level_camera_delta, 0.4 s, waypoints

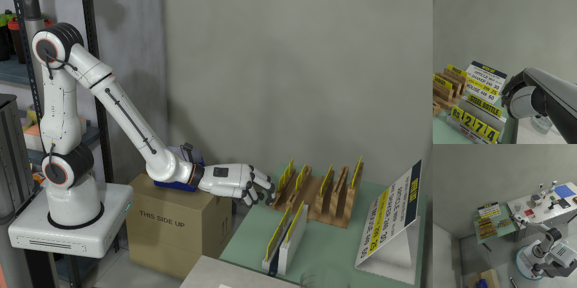R 122 773 1091, 55 81 19, 83 -51 -24, 4, tips 27 83 165, 30 113 178, 6 102 178, -14 54 84, -30 54 77. Base. Camera 1849, 0 48 88, 100 -1 0

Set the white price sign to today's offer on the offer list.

R493463503500500500499t500500500m499499501r500499500l501500500 B500500500
